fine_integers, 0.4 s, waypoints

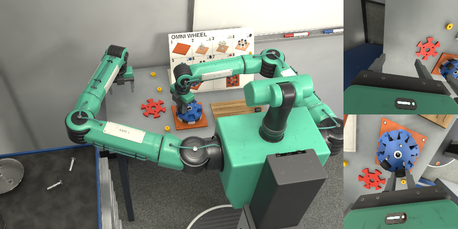R 473 211 95, 0 0 -100, -87 -50 0, 27. L 569 468 156, -1 0 -100, 0 -100 0, 85. Base. Camera -615 450 1362, 64 -11 -76, -17 -99 1
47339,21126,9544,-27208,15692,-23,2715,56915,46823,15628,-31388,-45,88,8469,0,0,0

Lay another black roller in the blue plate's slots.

47288,21257,9076,-27227,15654,-37,1314,56877,46902,15604,-31398,-47,83,8469,-16,-14,1
